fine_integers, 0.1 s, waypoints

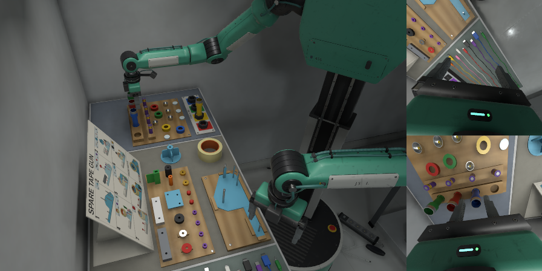R 346 -763 142, -1 0 -100, 65 76 0, 46. L 652 31 253, 0 0 -100, 0 100 0, 110. Base. Camera 1105 118 929, -62 -42 -66, -57 82 1
34574,-76324,14168,-10831,-29368,-9,4559,65218,3133,25307,18,-31395,-40,11000,0,0,0

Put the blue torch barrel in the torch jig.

35966,-77417,13519,-10726,-29622,-24,4559,65094,3138,25375,17,-31405,-20,11000,-6,45,14
